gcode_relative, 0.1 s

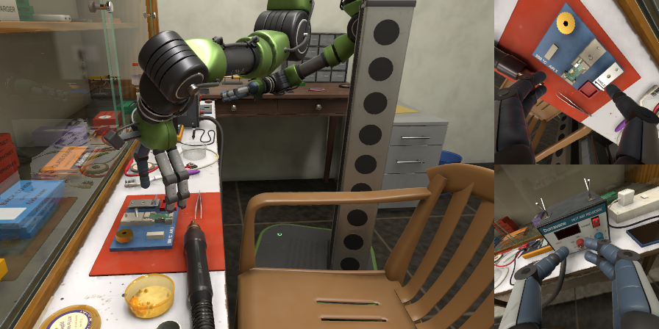R 379 -97 102, 92 30 -26, 24 -94 -25, 22, tips 0 -20 146, 12 19 146, -12 19 146. L 295 625 69, 1 0 -100, 83 -56 1, 90, tips 0 54 146, 12 -53 147, -12 -54 147. Base. Camera 23 1133 348, 20 -90 -38, -98 -22 2

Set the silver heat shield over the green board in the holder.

T1 G91 G1 X0.0 Y0.0 Z0.0 A0.0 B0.0 C0.0 S22.4
T2 G91 G1 X0.9 Y-1.6 Z-0.5 A-0.1 B-0.1 C2.1 S69.7
T2 M100 (thumb) 0.0 -2.6 0.2
T2 M100 (index) 0.0 3.2 0.1
T2 M100 (middle) 0.0 3.1 0.1
